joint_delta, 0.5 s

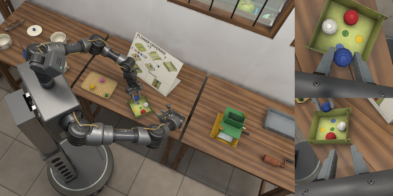R joints 72 30 -106 52 -39 46 -151, 604 -210 117, -6 74 -67, 100 8 0, 28. L joints 68 8 -98 67 -51 -4 -123, 545 -11 70, 1 -39 -92, -100 -5 0, 37. Torso joints 873. Base. Camera 24 -808 1768, 30 39 -87, 84 -53 5

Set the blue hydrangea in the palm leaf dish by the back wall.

R500499499497500503499500 L507462490436498535470499 B500500500
